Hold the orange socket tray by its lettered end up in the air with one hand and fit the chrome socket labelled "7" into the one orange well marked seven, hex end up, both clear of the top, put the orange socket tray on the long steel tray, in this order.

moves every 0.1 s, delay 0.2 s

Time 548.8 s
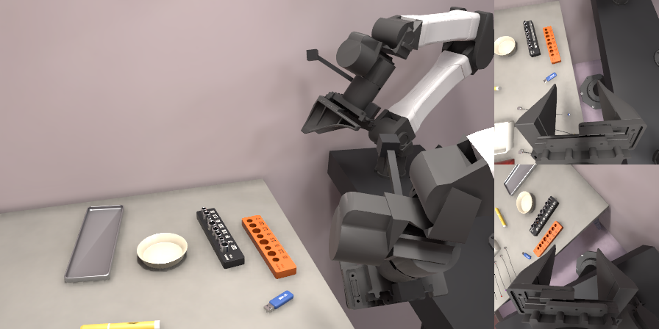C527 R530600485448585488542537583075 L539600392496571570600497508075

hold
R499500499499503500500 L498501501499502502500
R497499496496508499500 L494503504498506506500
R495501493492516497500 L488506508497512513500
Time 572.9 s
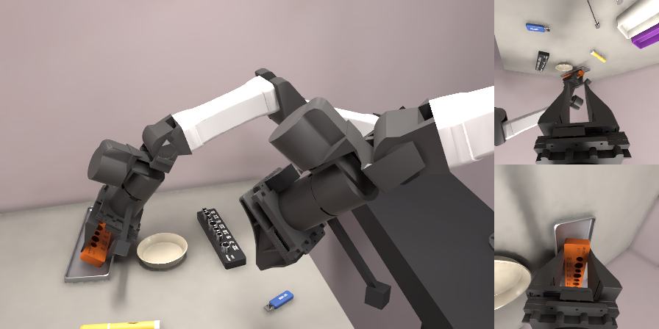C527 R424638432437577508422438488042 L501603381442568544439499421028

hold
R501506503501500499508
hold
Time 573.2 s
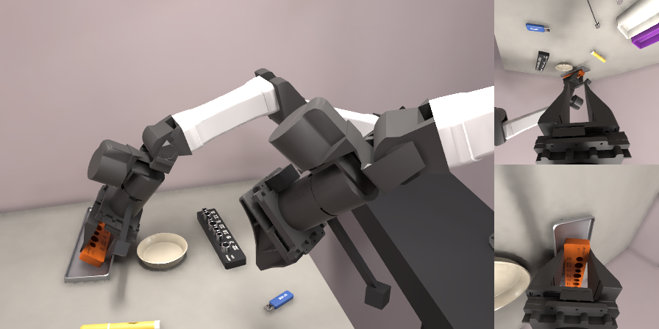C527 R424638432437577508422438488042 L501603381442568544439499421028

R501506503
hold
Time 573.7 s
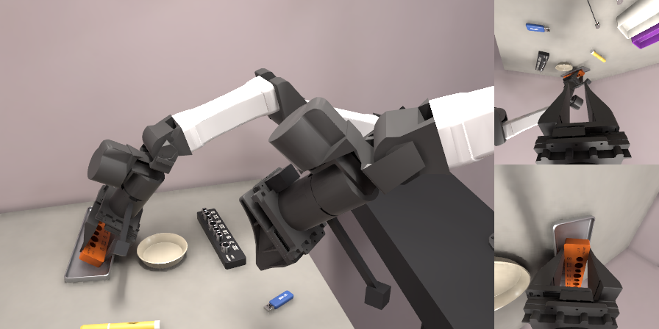C527 R424638432437577508422438488042 L501603381442568544439499421028

hold
hold
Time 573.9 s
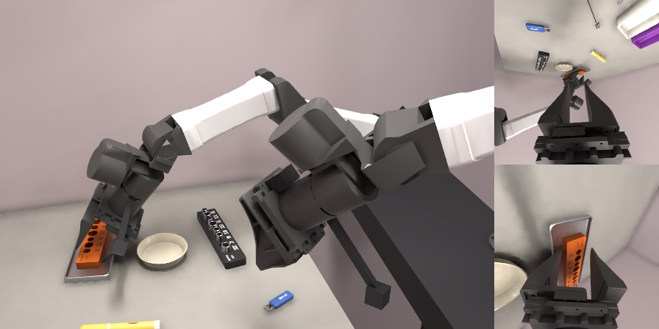C527 R423637432436576508423437489049 L501603381442568544439499421028

hold
R501497502501500499500
R498485501500500501500
R498476501
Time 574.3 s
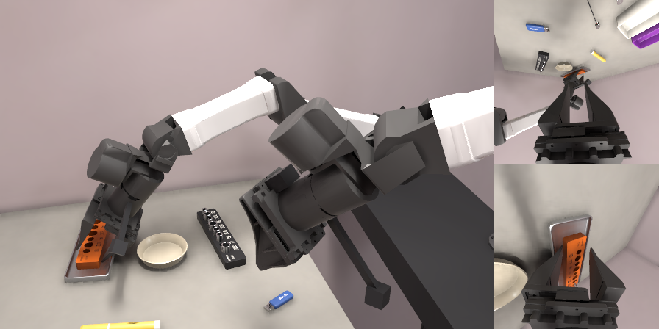C527 R423637432436576508423437489049 L502603381442568544439499421028

R500471501
R505467503
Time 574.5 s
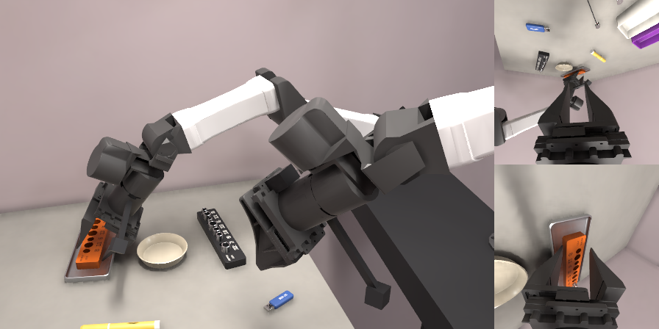C527 R423636432436576508423437489049 L502603381442568544439499421028

R510461503500499501500
R515453505
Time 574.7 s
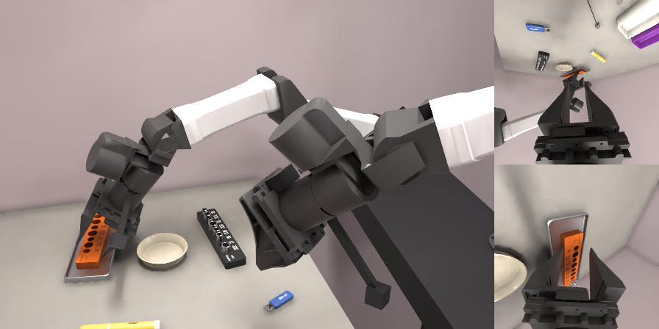C527 R424634432437577508423438488049 L502603381442568544439499421028

R519449507500500502505
R524450508500500501500
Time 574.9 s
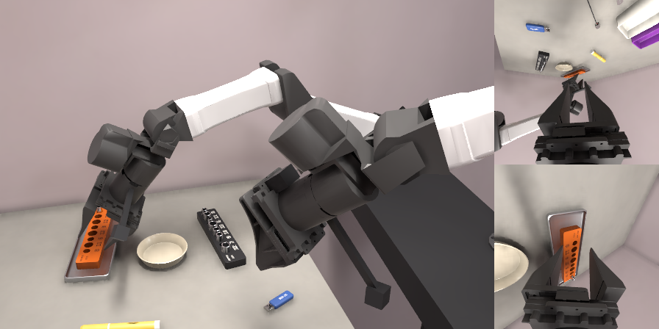C527 R426629432437577508423438488049 L502603381442568544439499421028

R525454508500500501504
R524466507
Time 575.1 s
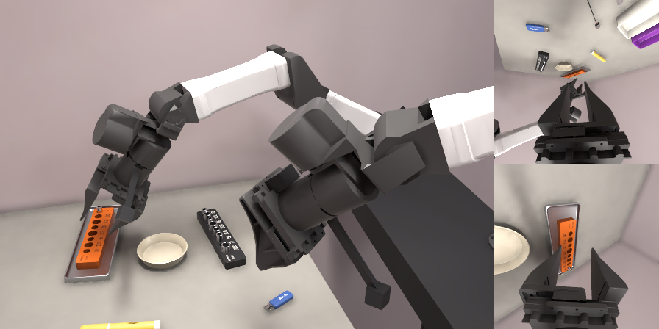C527 R430618434436576508423437488054 L502603381442568544439499421028

R519476505
R513487503
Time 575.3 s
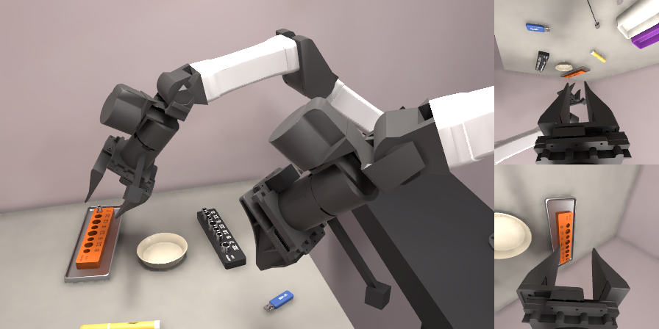C527 R432613435436576507424436488058 L502603381442568544439499421028

hold
hold
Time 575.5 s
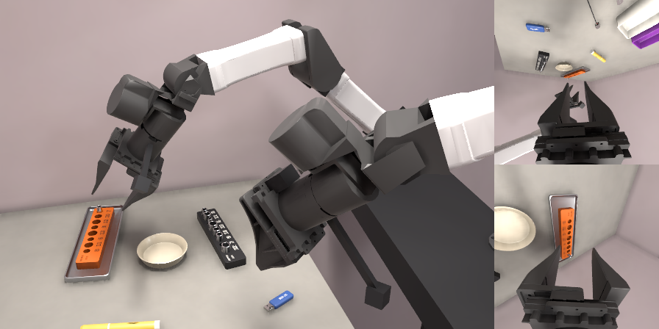C527 R435611436436577508423437488058 L502603381442568544439499421028

hold
hold
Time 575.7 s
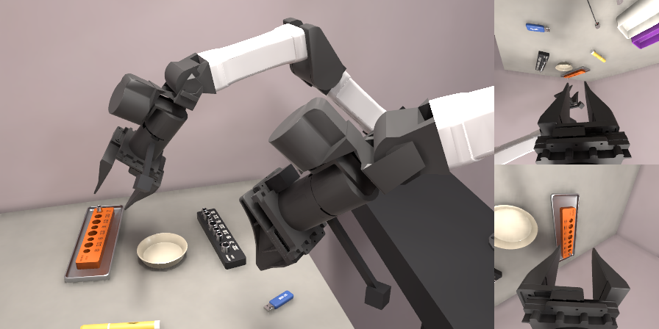C527 R436611436436577508423437488058 L502603381442568544439499421028

hold
hold
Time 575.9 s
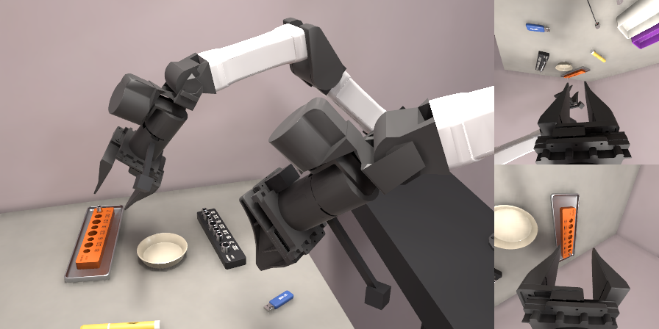C527 R436611436436577508423437488058 L502603381442568544439499421028

hold
hold
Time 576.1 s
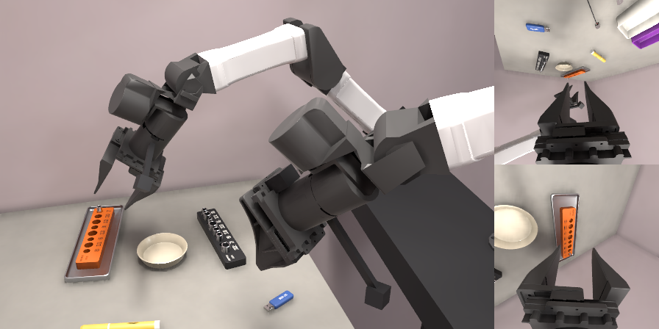C527 R436611436436577508423437488058 L502603381442568544439499421028

hold
hold
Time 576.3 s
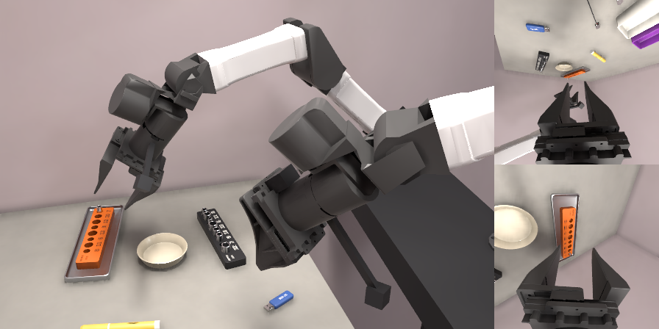C527 R436611436436577508423437488058 L502603381442568544439499421028

done
